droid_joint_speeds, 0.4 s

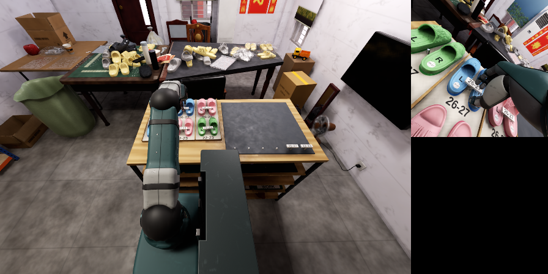R joints 88 54 68 21 0, 98 -733 84, 0 -1 -100, 3 -100 1, 33, tips 15 25 125, 22 74 127, 4 73 127. Torso joints 598. Base. Head -90 50. Camera -60 95 746, 0 -64 -77, -100 0 0

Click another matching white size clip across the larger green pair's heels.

[0.05, -0.68, 1.21, -0.52, 0.01, 0.70, 0.000, 0.000, 0.000, -0.001, -0.011, -0.002, 0.000, -0.009, -0.005, 0.001, 0.000, 0.000, 0.000, 0.00, 0.00]
